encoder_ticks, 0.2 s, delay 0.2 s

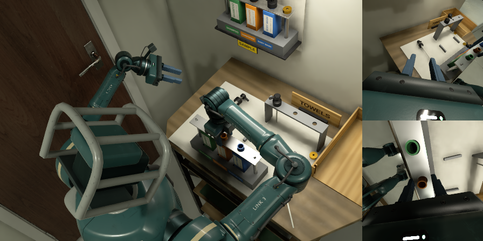R joints 88 10 -84 92 -92 95 -7, 422 28 169, 0 0 -100, 100 -2 0, 43. L joints 21 51 5 107 -95 77 -27, 507 308 230, 57 -59 -58, -72 -70 1, 36. Torso joints 406. Base. Camera -20 -464 1203, 32 51 -80, 66 -72 -20
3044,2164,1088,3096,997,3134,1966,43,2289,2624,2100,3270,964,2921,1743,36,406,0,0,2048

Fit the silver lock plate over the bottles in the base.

3043,2164,1086,3097,996,3132,1967,54,2289,2625,2100,3270,964,2921,1743,36,406,0,0,2048
